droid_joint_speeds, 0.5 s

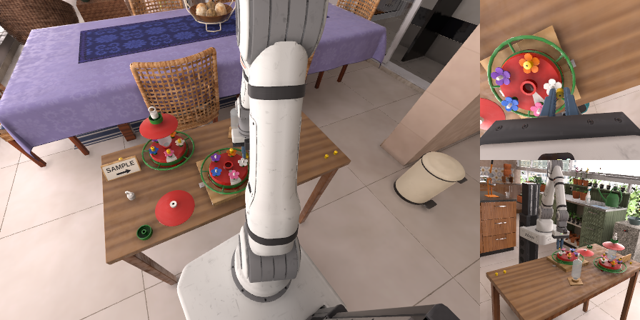R joints 26 20 130 0 30 -1, 410 -174 127, 0 -1 -100, -42 -91 0, 14. Torso joints 476. Base. Head -31 52. Camera -12 112 740, 53 -32 -79, -51 -86 0

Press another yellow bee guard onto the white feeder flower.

[-0.06, 0.01, 0.02, 0.00, -0.03, 0.06, 1.00, 0.000, 0.000, 0.000, 0.000, 0.00, 0.00]
